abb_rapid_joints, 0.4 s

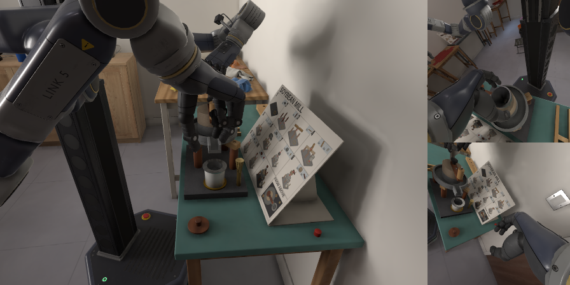R joints 69 86 -47 85 107 -102 -32, 440 -325 1097, 0 0 -100, 55 84 0, 35, tips 15 21 125, 24 72 126, 6 72 125, -10 40 66, -21 39 59. L joints 47 89 -67 100 133 -101 -46, 317 130 1041, -22 9 -97, 44 90 -1, 68, tips 15 -5 124, 24 -88 125, 6 -88 125, -10 -41 63, -21 -39 58. Torso joints 514. Base. Camera 544 -669 1301, -23 83 -51, 96 26 -1
T_ROB_R: MoveAbsJ [68.5,86.2,-47.1,85.4,106.6,-102.5,-32.3], vmax, fine, tool0;
T_ROB_R: g_MoveTo 35.3;
T_ROB_R: Set_thumb [14.9,21.5,124.5];
T_ROB_R: Set_index [23.9,71.8,125.8];
T_ROB_R: Set_middle [6.0,71.8,125.0];
T_ROB_R: Set_ring [-9.8,40.3,65.7];
T_ROB_R: Set_little [-21.0,39.5,59.2];
T_ROB_L: MoveAbsJ [46.6,89.0,-66.8,99.6,132.9,-101.2,-45.9], vmax, fine, tool0;
T_ROB_L: g_MoveTo 67.6;
T_ROB_L: Set_thumb [14.8,-5.3,124.3];
T_ROB_L: Set_index [24.1,-88.0,125.5];
T_ROB_L: Set_middle [6.2,-87.8,125.3];
T_ROB_L: Set_ring [-9.9,-41.1,63.5];
T_ROB_L: Set_little [-21.4,-39.5,57.9];
Set_torso [514.3];
Set_base [0.0,0.0,0.0];

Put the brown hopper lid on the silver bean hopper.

T_ROB_R: MoveAbsJ [68.6,77.1,-51.3,92.6,104.9,-101.8,-39.4], vmax, fine, tool0;
T_ROB_R: g_MoveTo 30.8;
T_ROB_R: Set_thumb [15.4,23.2,124.1];
T_ROB_R: Set_index [23.4,70.3,125.2];
T_ROB_R: Set_middle [7.0,70.3,125.0];
T_ROB_R: Set_ring [-9.8,40.3,65.8];
T_ROB_R: Set_little [-21.6,39.3,58.4];
T_ROB_L: MoveAbsJ [56.1,92.7,-60.9,98.0,136.6,-103.6,-43.0], vmax, fine, tool0;
T_ROB_L: Set_thumb [14.6,-5.5,124.3];
T_ROB_L: Set_index [24.0,-88.2,125.4];
T_ROB_L: Set_middle [6.1,-88.2,125.3];
T_ROB_L: Set_ring [-9.9,-41.1,65.5];
T_ROB_L: Set_little [-21.5,-39.4,59.4];
Set_base [0.0,-0.1,0.0];
